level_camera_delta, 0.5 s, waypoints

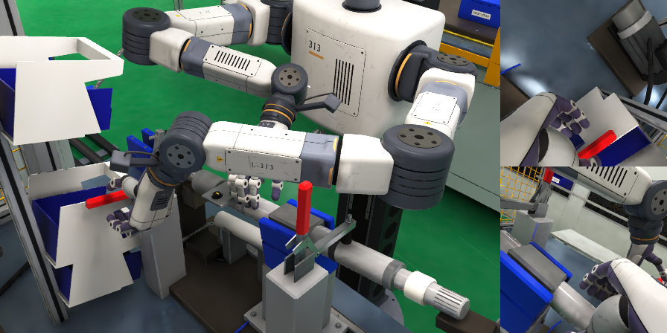R 19 622 727, -2 89 -46, -57 -39 -72, 59, tips 15 9 125, 21 84 126, 4 82 125, -12 83 122, -27 83 109. L -240 600 689, -72 39 58, -5 -86 51, 39, tips 15 -20 125, 21 -74 125, 4 -74 125, -12 -75 122, -27 -77 109. Camera 882, -1 61 80, 100 1 0

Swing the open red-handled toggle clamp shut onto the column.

R500517489500500500465t500519500i500494499m500493500r500480500l500482500 L473506525500500500499t500500500i500500500m500500500r500500500l500500500
